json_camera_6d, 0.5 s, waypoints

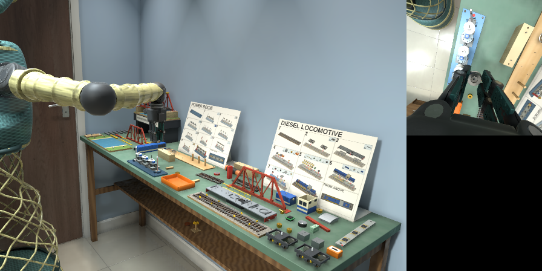R -227 12 1599, -3 97 23, 79 -12 61, 26. Base. Camera 529, 3 -97 -22
{"arm": {"position": [-0.227, 0.012, 1.599], "rotation": [-0.618, -0.201, 0.760, 0.786, -0.124, 0.606], "gripper": 0.026}, "base": [0.000, 0.000, 0.000]}

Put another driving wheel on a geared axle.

{"arm": {"position": [-0.248, 0.045, 1.558], "rotation": [-0.617, -0.194, 0.763, 0.786, -0.115, 0.607], "gripper": 0.016}, "base": [0.000, 0.000, 0.000]}
